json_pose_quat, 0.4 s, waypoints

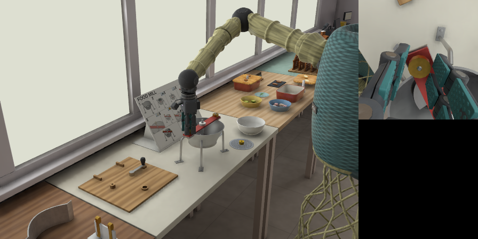R 672 -228 197, 0 0 -100, 33 -94 0, 35. Base. Camera 590 1313 916, 7 -91 -40, -100 -7 -2
{"arm": {"position": [0.672, -0.228, 0.197], "rotation": [0.001, 0.986, 0.167, 0.001], "gripper": 0.035}, "base": [0.000, 0.000, 0.000]}

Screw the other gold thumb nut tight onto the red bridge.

{"arm": {"rotation": [-0.001, 0.828, 0.561, 0.001]}}
